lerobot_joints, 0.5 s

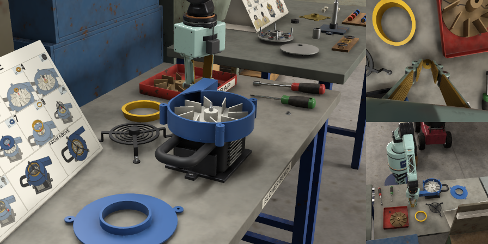R joints 24 46 105 0 30 26, 734 -310 27, 0 0 -100, -76 -65 0, 33. Torso joints 104. Base. Camera 817 1106 603, -3 -92 -40, -100 3 0
{"j1.pos": 23.7, "j2.pos": 45.9, "j3.pos": 104.5, "j4.pos": -0.1, "j5.pos": 29.5, "j6.pos": 26.0, "grip.pos": 19, "t1.pos": 103.7, "forward.pos": 0.0, "left.pos": 0.0, "turn_left.pos": 0.0}

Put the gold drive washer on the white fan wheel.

{"j1.pos": 23.7, "j2.pos": 45.6, "j3.pos": 104.5, "j4.pos": -0.1, "j5.pos": 29.8, "j6.pos": 25.9, "grip.pos": 19, "t1.pos": 103.7, "forward.pos": -0.1, "left.pos": 0.1, "turn_left.pos": 0.0}
